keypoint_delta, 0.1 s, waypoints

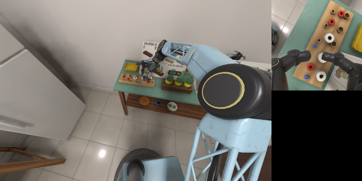R 61 570 544, -46 89 0, -21 -11 97, 24, tips 0 -25 158, 30 125 157, 0 22 160, -30 122 160. Base. Head 83 55. Camera 675, 0 82 57, 100 0 0

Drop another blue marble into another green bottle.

R474535507507501492498502480t500499499i500501500m500500500r500504496 B500500500 E499500
